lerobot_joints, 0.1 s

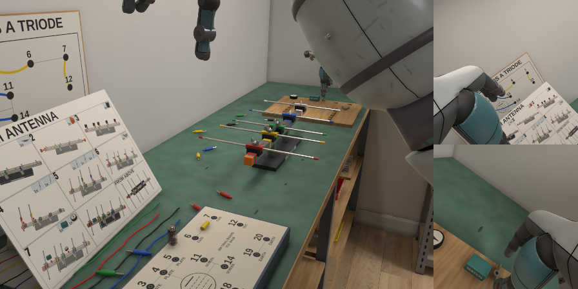R joints 70 72 -66 80 41 -79 101, 652 -771 65, 1 -4 -100, 8 -100 4, 26, tips 21 26 154, 22 90 155, 9 55 93. L joints 34 58 28 114 69 -78 1, 625 548 452, 42 -7 -91, -89 16 -42, 119, tips 21 14 152, 30 -130 154, 6 -130 154. Torso joints 509. Base. Camera 286 1056 498, 42 -83 -37, -89 -45 0
{"right_j1.pos": 69.9, "right_j2.pos": 72.5, "right_j3.pos": -65.5, "right_j4.pos": 79.8, "right_j5.pos": 41.4, "right_j6.pos": -79.5, "right_j7.pos": 100.8, "right_grip.pos": 22, "right_thumb_x.pos": 21.1, "right_thumb_y.pos": 25.7, "right_thumb_z.pos": 153.7, "right_index_x.pos": 21.9, "right_index_y.pos": 90.0, "right_index_z.pos": 155.0, "right_middle_x.pos": 8.6, "right_middle_y.pos": 54.6, "right_middle_z.pos": 92.7, "left_j1.pos": 33.7, "left_j2.pos": 57.9, "left_j3.pos": 27.8, "left_j4.pos": 114.4, "left_j5.pos": 69.1, "left_j6.pos": -78.0, "left_j7.pos": 0.8, "left_grip.pos": 100, "left_thumb_x.pos": 21.4, "left_thumb_y.pos": 13.6, "left_thumb_z.pos": 151.9, "left_index_x.pos": 29.9, "left_index_y.pos": -129.6, "left_index_z.pos": 153.6, "left_middle_x.pos": 5.8, "left_middle_y.pos": -130.1, "left_middle_z.pos": 154.5, "t1.pos": 508.9, "forward.pos": 0.0, "left.pos": 0.0, "turn_left.pos": 0.0}

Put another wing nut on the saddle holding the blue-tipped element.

{"right_j1.pos": 68.7, "right_j2.pos": 71.6, "right_j3.pos": -65.7, "right_j4.pos": 78.7, "right_j5.pos": 40.7, "right_j6.pos": -78.0, "right_j7.pos": 101.6, "right_grip.pos": 22, "right_thumb_x.pos": 21.3, "right_thumb_y.pos": 25.1, "right_thumb_z.pos": 153.6, "right_index_x.pos": 21.7, "right_index_y.pos": 89.5, "right_index_z.pos": 154.9, "right_middle_x.pos": 8.6, "right_middle_y.pos": 54.6, "right_middle_z.pos": 92.3, "left_j1.pos": 33.7, "left_j2.pos": 57.9, "left_j3.pos": 27.9, "left_j4.pos": 114.4, "left_j5.pos": 69.1, "left_j6.pos": -78.0, "left_j7.pos": 0.8, "left_grip.pos": 100, "left_thumb_x.pos": 21.4, "left_thumb_y.pos": 13.5, "left_thumb_z.pos": 151.9, "left_index_x.pos": 29.9, "left_index_y.pos": -129.6, "left_index_z.pos": 153.6, "left_middle_x.pos": 5.8, "left_middle_y.pos": -130.1, "left_middle_z.pos": 154.5, "t1.pos": 508.8, "forward.pos": 0.0, "left.pos": 0.0, "turn_left.pos": 0.0}
